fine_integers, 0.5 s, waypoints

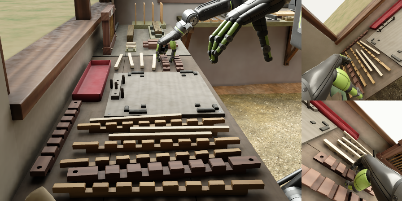R 559 -425 10, 6 1 -100, 100 7 6, 24, tips 15 20 125, 15 74 125, 6 44 74, -10 40 66, -21 39 60. L 401 382 216, 0 0 -100, -100 0 0, 96, tips 15 12 123, 21 -106 124, 4 -106 125, -13 -107 122, -28 -104 102. Base. Camera 569 1075 378, 4 -93 -36, -100 -4 -1
55854,-42463,987,21163,22668,770,2419,1506,1957,12456,1506,7377,12539,604,4375,7418,-989,4005,6625,-2146,3920,5959,40071,38219,21575,-22191,22200,-19,9600,1504,1198,12309,2110,-10566,12424,397,-10620,12530,-1254,-10689,12155,-2813,-10439,10221,0,0,0

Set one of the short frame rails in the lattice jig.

55886,-42515,934,21078,22545,799,1550,1506,2557,12456,1506,6877,12539,591,4387,7454,-997,4042,6638,-2143,3928,6027,40088,38152,21479,-22237,22234,16,9600,1504,1198,12309,2110,-10566,12424,397,-10620,12530,-1254,-10689,12155,-2813,-10439,10221,0,0,0
